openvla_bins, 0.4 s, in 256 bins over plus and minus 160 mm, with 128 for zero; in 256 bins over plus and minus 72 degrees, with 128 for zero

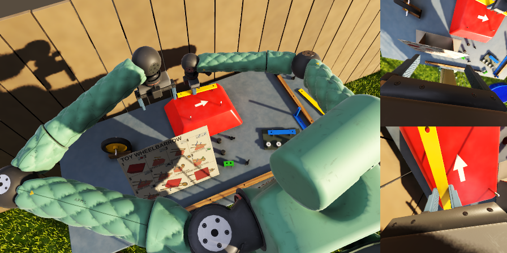R 18 -193 1417, 8 50 87, 26 83 -50, 25. L -116 -94 984, 8 50 86, 93 -34 11, 110. Base. Camera 1303, -8 -50 -87

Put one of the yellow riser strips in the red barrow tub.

126 126 135 128 128 128 0 128 128 128 128 128 128 255 128 128 128
